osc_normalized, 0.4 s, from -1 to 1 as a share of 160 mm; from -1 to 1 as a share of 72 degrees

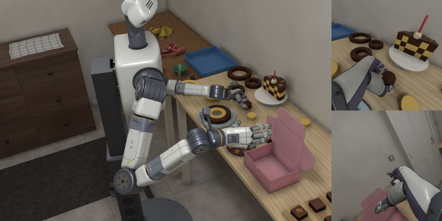R 414 -391 413, 70 66 -28, 71 -67 20, 96, tips 15 -12 123, 21 106 124, 4 106 125, -13 107 122, -28 104 102. L 607 251 37, 64 -29 -71, -42 -91 -1, 27, tips 15 -16 124, 15 -74 125, 7 -43 72, -10 -40 63, -22 -39 57. Base. Camera 37 -1410 1271, 6 81 -59, 99 -13 -9

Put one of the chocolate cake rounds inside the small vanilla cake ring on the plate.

[0.000, 0.000, 0.000, 0.000, 0.000, 0.000, -1.00, 0.000, 0.000, 0.000, 0.000, 0.000, 0.000, 0.000, 0.000, 0.000, 0.000, 0.000, 0.000, 0.000, 0.000, 0.000, -0.460, -0.092, 0.177, 0.000, 0.000, 0.000, 0.76, 0.000, 0.000, 0.000, 0.000, 0.000, 0.000, 0.000, 0.000, -0.015, 0.000, -0.003, -0.007, 0.005, -0.007, -0.009, 0.000, 0.000, 0.000]
